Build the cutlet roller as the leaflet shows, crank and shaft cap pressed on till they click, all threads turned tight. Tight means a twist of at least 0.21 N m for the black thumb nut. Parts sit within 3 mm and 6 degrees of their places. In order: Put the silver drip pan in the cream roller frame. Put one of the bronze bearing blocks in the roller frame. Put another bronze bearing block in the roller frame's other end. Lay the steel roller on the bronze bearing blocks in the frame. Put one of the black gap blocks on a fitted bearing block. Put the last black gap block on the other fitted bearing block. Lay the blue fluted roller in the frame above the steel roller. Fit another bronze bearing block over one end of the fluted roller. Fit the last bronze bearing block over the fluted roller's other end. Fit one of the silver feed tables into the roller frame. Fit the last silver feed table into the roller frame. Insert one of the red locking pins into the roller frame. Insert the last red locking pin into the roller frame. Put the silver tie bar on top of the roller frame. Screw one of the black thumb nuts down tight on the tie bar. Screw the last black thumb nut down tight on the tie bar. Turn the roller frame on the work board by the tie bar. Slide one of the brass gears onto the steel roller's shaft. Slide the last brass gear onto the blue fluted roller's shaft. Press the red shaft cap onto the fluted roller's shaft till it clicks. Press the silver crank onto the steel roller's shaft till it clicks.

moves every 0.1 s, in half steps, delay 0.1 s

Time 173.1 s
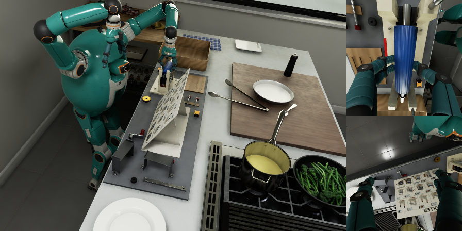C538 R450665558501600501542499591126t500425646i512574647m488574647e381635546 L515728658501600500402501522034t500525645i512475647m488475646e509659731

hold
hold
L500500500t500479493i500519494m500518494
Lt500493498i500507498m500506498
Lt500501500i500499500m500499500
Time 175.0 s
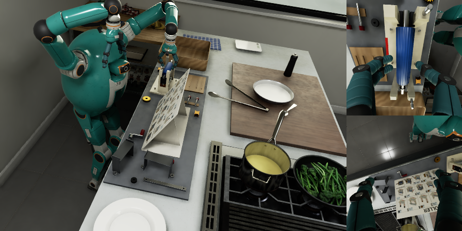C538 R450665558501600501542499591126t500425646i512574647m488574647e381635546 L515720658501600499402501522048t500533645i512468647m488468646e507657732

L500452500
L500468500
L501484498502500501500
hold
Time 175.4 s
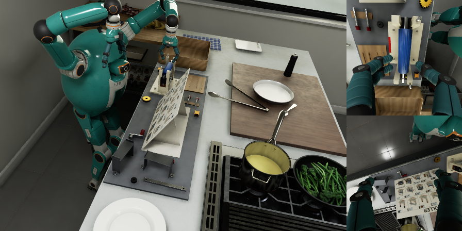C538 R450665558501600501542499591126t500425646i512574647m488574647e381635546 L515710658501600499402501522048t500533645i512468647m488468646e505654732

hold
hold
L509498510498496499500t500496500i500504500m500504500
L525494520498492499500i500505500m500505500
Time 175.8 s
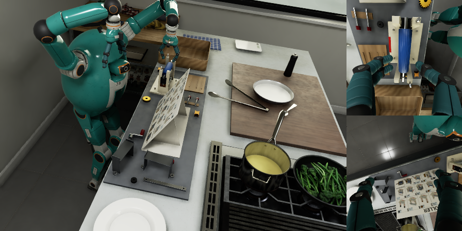C538 R450665558501600501542499591126t500425646i512574647m488574647e381635546 L515709658501600500402501522048t500533645i512468647m488468646e505654731

L543492535498484499500t500496500i500505500
L559492549498476499500t500497500
L575492562496466499500t500488497i500509498m500508498
L586496568497460497500t500497500i500503500m500503500e484516537
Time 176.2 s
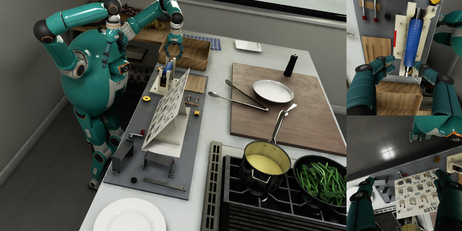C538 R450665558501600501542499591126t500425646i512574647m488574647e381635546 L524708665501600498401501510039t500529645i512473647m488472646e504656737

L587508570496458499500t500502501i500499501m500500501e486518533
L585522570494458498500i500496501m500497501e490520528
L581538568494460498500t500503501
L578552565496462499500
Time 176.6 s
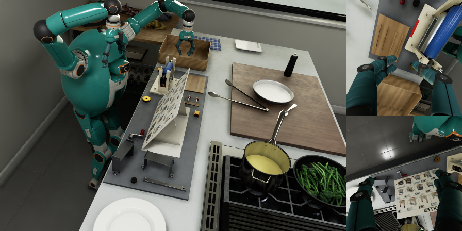C538 R450665558501600501542499591126t500425646i512574647m488574647e381635546 L542709679503600495402502480035t500527645i512475647m488475647e501660744

L575564562496464499500
L570568558496466499500
L562562551496472499500
L552554543496478499500
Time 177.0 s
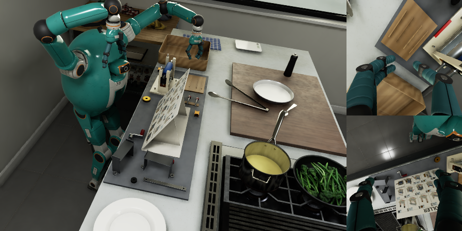C538 R450665558501600501542499591126t500425646i512574647m488574647e381635546 L559722693504600493411500454037t500528646i512473647m488474647e501666747

L538540531498484499500
L523524519499492497500
L512510509
hold
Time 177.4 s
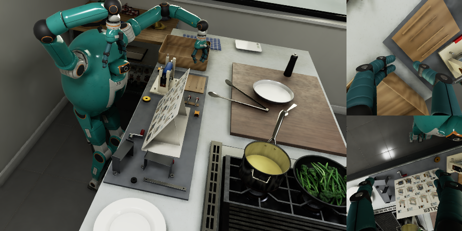C538 R450665558501600501542499591126t500425646i512574647m488574647e381635546 L567731700505599491418500443037t500528646i512473647m488474647e503669747

L500500500500500500500
hold
hold
B500500494
B499502484
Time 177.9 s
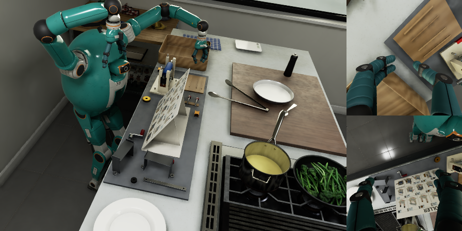C538 R450665558501600501542499591126t500425646i512574647m488574647e381635546 L568731700506599491418500443037t500528646i512473647m488474647e503670747

B497503472
B496504462
B496505452
B495506443
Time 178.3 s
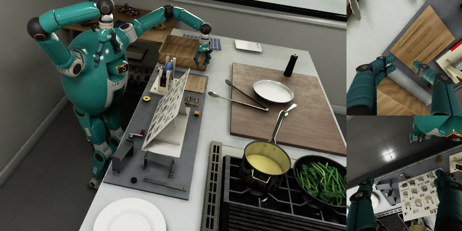C538 R441665557501600501550499586126t500425646i512574647m488574647e373635550 L572731688505599491413500451037t500528646i512473647m488474647e510670741

B494507435
B494508429
B494508425
B494508423
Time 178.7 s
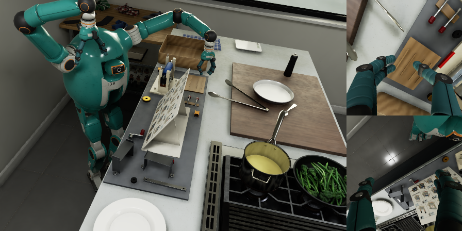C538 R422665557501600500567499574126t500425646i512574647m488574647e355635563 L576731659503599490405500470037t500528646i512473647m488474647e526670725

B493508422
B493508423
B494508424
B494508429
